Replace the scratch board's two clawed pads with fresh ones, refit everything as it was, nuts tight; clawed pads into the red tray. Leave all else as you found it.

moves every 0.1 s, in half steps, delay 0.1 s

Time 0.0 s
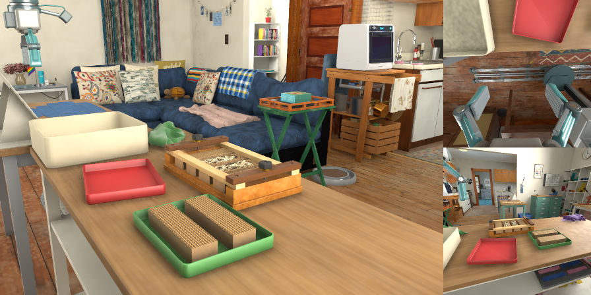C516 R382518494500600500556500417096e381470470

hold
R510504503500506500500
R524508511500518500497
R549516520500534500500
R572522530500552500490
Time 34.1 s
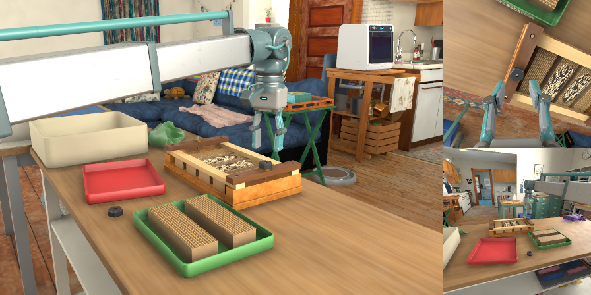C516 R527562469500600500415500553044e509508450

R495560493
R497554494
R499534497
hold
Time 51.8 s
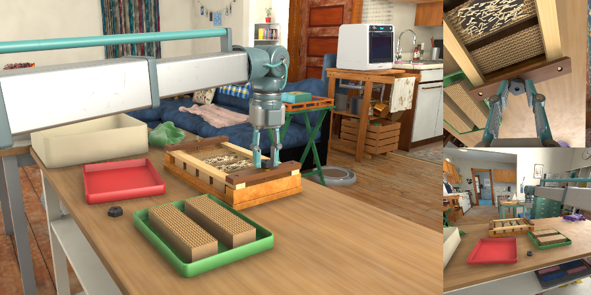C516 R526571467500600500593500538031e508516450

R500500500500364500500
R500500500500364500500
R500500500500362500500
R500500500500362500500
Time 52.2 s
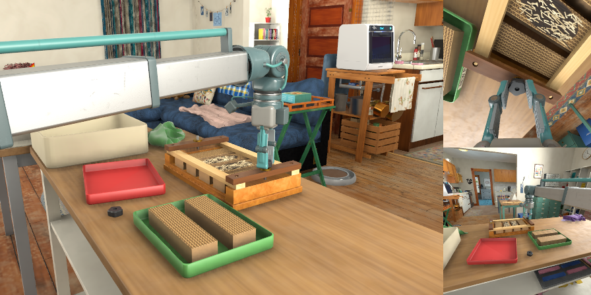C516 R526571467500600500534500594031e508515449

R500500500500366500500
R500500500500386500500
R500500500500412500500
R500500500500446500500
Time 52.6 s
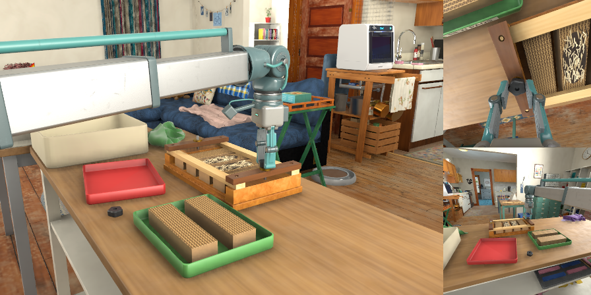C516 R526571467500600500460500592031e509515449

hold
hold
hold
hold
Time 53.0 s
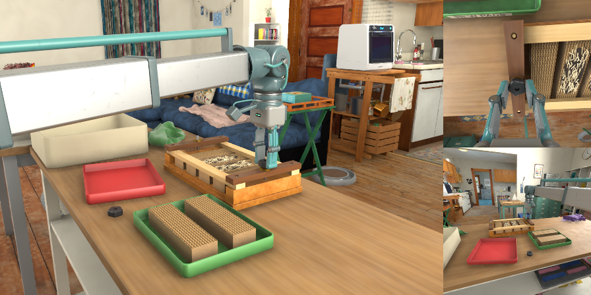C516 R526571467500600500445500584031e509515449

R500500500500502500510
R500500500500508500509
R500500500500528500500
R500500500500550500500
R500500500500580500500
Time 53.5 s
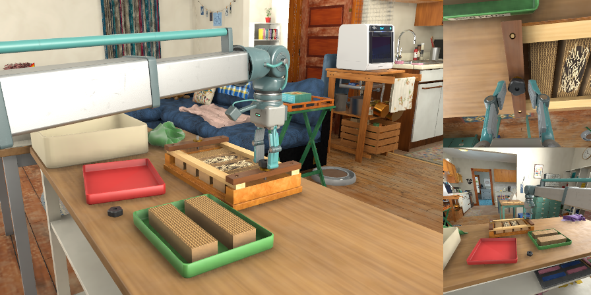C516 R526571467500600500450500587040e509515449

R500500500500604500500
R500500500500620500500
R500500500500624500500
R500500500500626500500
